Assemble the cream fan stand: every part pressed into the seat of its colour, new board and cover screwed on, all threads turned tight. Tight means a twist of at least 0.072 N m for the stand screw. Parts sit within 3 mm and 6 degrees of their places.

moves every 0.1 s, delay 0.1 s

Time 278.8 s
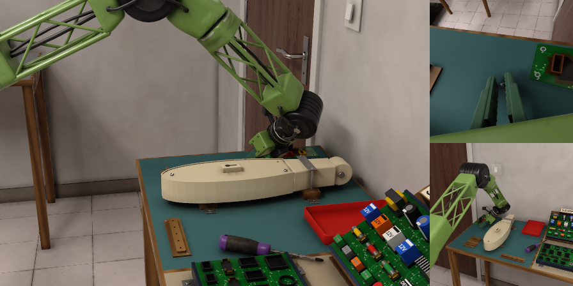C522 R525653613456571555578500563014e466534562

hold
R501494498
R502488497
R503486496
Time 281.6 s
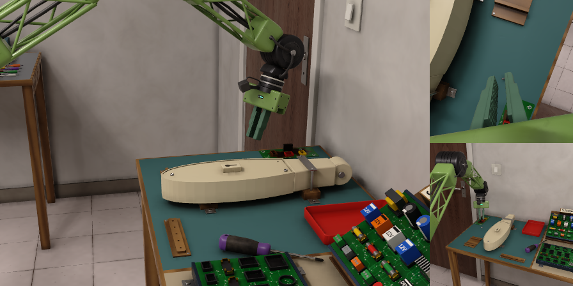C522 R526638606476594475420496560014e449517587

R503503503509459495500
R502503503509460496500
R501502504509461498500
R501503504509463500500
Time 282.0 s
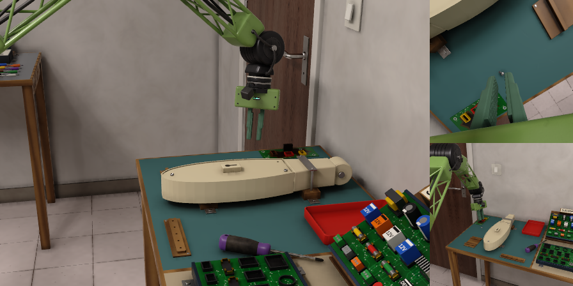C522 R527639608494598479401496510014e444510586

R501503504509466501500
R500502504508468501500
R499503504508470502500
R499503504507474502500
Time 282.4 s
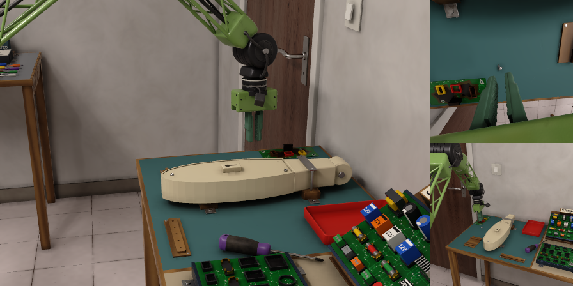C522 R527640610501600490409497459014e442506584

R499503503506478501500
R499503502504483501500
R499502501503487501500
R500506501502491501500
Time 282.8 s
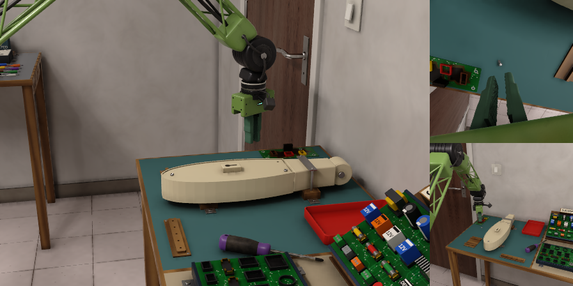C522 R526641611500600498425499433014e442505581

R500509501502496500500
R500515500501499500500
R499519500
R500519500
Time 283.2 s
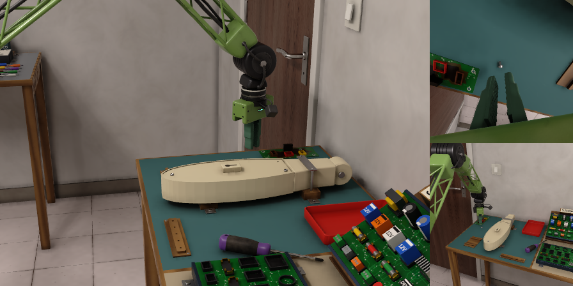C522 R526646611500600500430500429014e444507581

R500516500
R500509500
hold
hold
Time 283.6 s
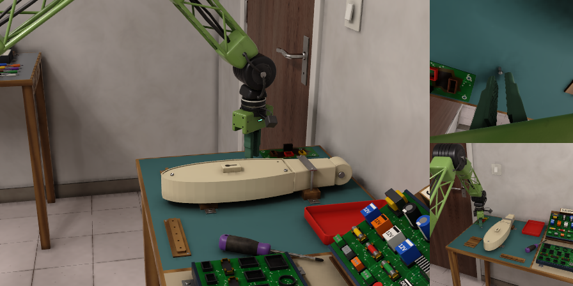C522 R526652611500600500430500429014e446511582

R500505500
R499510500
R499512500
R500509500500500500494
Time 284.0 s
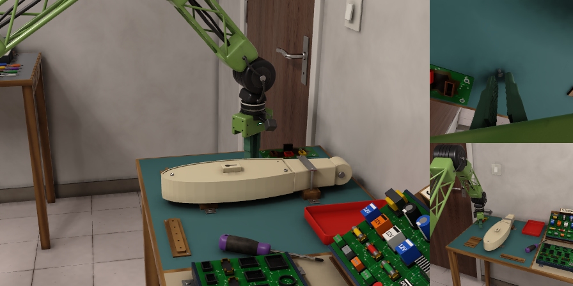C522 R526655611500600500430500429014e447512582

R501506500
hold
hold
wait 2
R500498500
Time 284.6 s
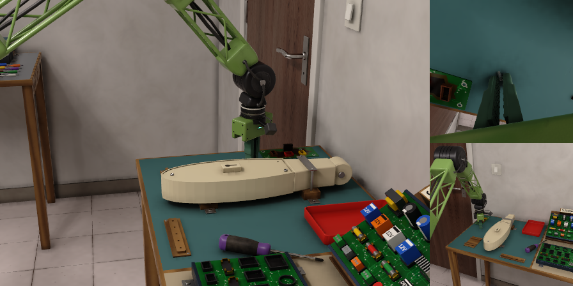C522 R526657611500600500430500429008e448514583

R500490498500501500500
R502480495500504500500
R507476486500512500500
R511477475500521500500
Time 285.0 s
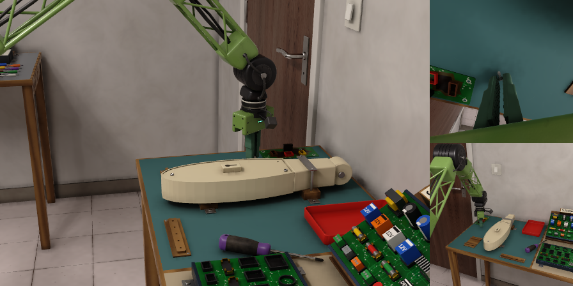C522 R527651609500600500426500433008e446511581

R515476466500528500500
R517472461500533500500
R518473462500533500500
R517477465500530500500
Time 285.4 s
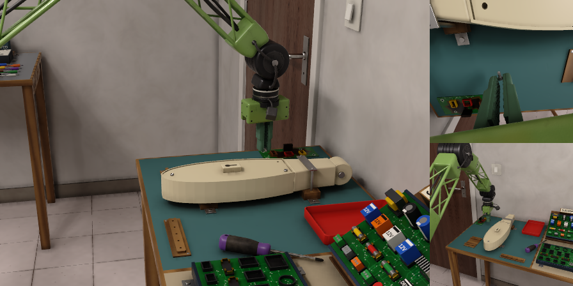C522 R535638592500600500403500477008e446505569

R513485473500523500500
R509496481500515500500
R504511490500508500500
R501522497499503500500
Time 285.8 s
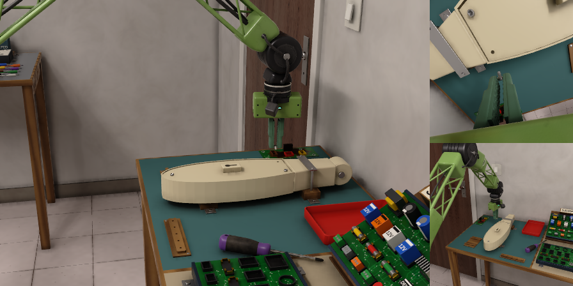C522 R539635583500600501400500502008e446504563

R500525501
R500522501500500500500
R500513499
R500504500
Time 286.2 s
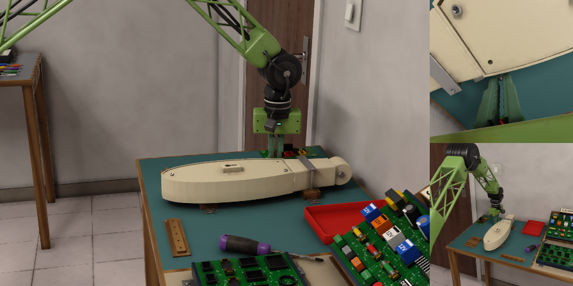C522 R539645583500600500400500503008e450509564

hold
hold
R500497498
R500494497
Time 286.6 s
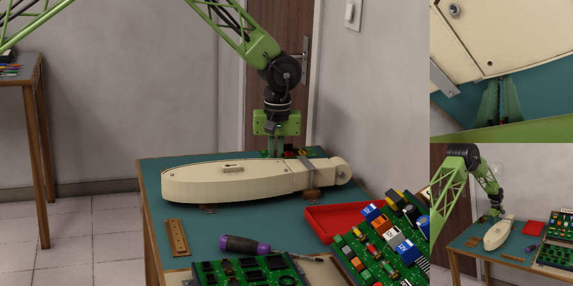C522 R538645583500600500400500503008e450510564

R501492497
R501492498
R500493498
R499493498
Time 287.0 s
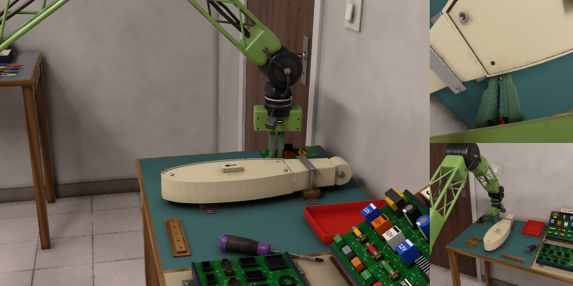C522 R539642582500600500400500503008e449508563

R500494498
R500494497
R500496497
R500497497
